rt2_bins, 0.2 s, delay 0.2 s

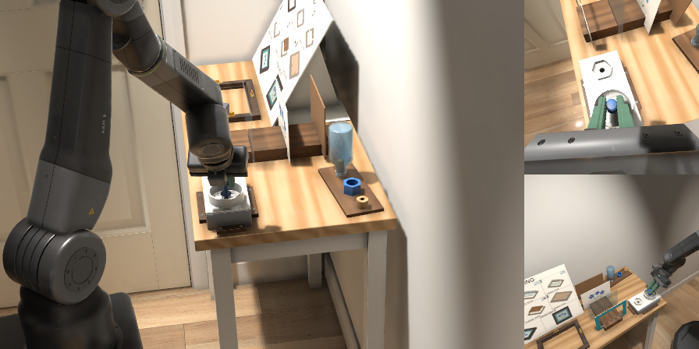R 401 323 86, 21 55 -81, 93 -35 0, 16. Base. Camera 114 -1154 989, 21 83 -51, 96 -27 -5

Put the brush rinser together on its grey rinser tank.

0 128 127 124 132 127 127 255 128 128 128
